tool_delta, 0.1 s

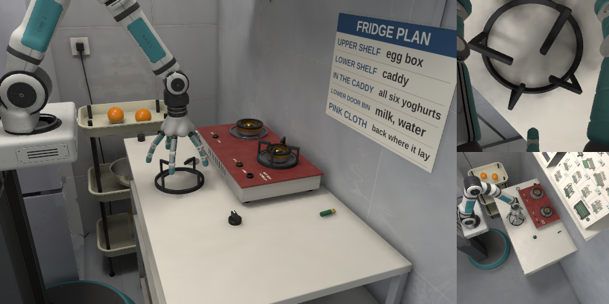R -150 537 1100, 0 100 0, 50 0 -87, 158, tips 0 -96 143, 91 -30 143, 56 78 143, -56 78 143, -91 -30 143. Base. Camera 626, 1 42 91, 100 -2 0

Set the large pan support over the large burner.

R500499506500500499500t500499499i500501500m500500500r500500500l500501500 B500500500
